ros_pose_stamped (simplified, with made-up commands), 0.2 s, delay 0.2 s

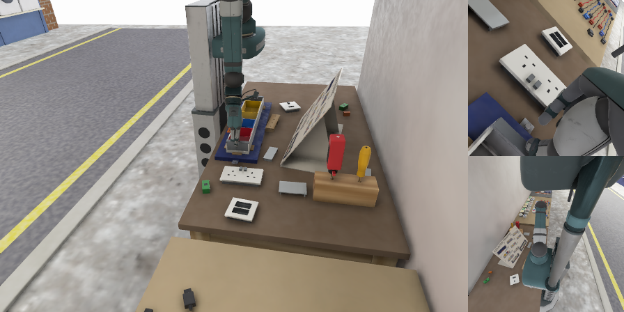R 149 -414 82, 0 5 -100, 16 -99 -5, 10, tips 14 30 123, 15 66 125, 6 43 74. Base. Camera 432 -1421 688, -24 81 -54, 96 27 -3
pose: {position: {x: 0.1493, y: -0.4143, z: 0.0816}, orientation: {x: -0.996, y: -0.080, z: -0.003, w: 0.026}}
gripper: {position: 0.0099}
thumb: {thumb_x: 0.0144, thumb_y: 0.0297, thumb_z: 0.1234}
index: {index_x: 0.0151, index_y: 0.0658, index_z: 0.1254}
middle: {middle_x: 0.0061, middle_y: 0.0434, middle_z: 0.0739}
base: {forward: 0.0000, left: 0.0000, turn_left: 0.000}

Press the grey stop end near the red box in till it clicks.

pose: {position: {x: 0.1507, y: -0.4108, z: 0.1000}, orientation: {x: -0.997, y: -0.072, z: -0.010, w: 0.021}}
gripper: {position: 0.0392}
thumb: {thumb_x: 0.0155, thumb_y: 0.0022, thumb_z: 0.1250}
index: {index_x: 0.0150, index_y: 0.0838, index_z: 0.1254}
middle: {middle_x: 0.0057, middle_y: 0.0436, middle_z: 0.0737}
base: {forward: 0.0001, left: 0.0000, turn_left: 0.000}
